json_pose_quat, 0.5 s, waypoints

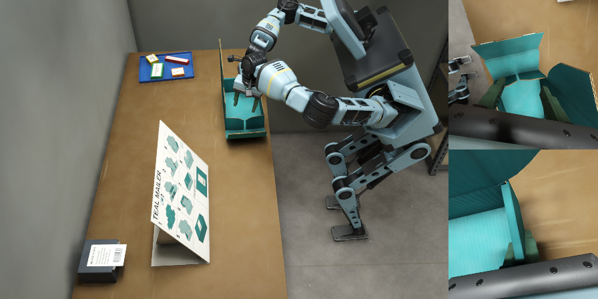R 613 -146 20, 40 2 -92, 5 -100 0, 9. L 591 137 164, 17 -1 -99, 92 -37 16, 65. Base. Camera 658 1433 1323, 1 -68 -74, -100 2 -4
{"right": {"position": [0.613, -0.146, 0.020], "rotation": [0.004, -0.979, -0.022, -0.204], "gripper": 0.009}, "left": {"position": [0.591, 0.137, 0.164], "rotation": [0.052, 0.825, 0.559, 0.065], "gripper": 0.065}, "base": [0.000, 0.000, 0.000]}

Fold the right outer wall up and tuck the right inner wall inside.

{"right": {"position": [0.615, -0.145, 0.012], "rotation": [0.003, -0.977, -0.025, -0.212], "gripper": 0.000}, "left": {"position": [0.593, 0.247, 0.134], "rotation": [0.112, 0.938, 0.290, 0.154], "gripper": 0.019}, "base": [0.000, 0.000, -0.001]}
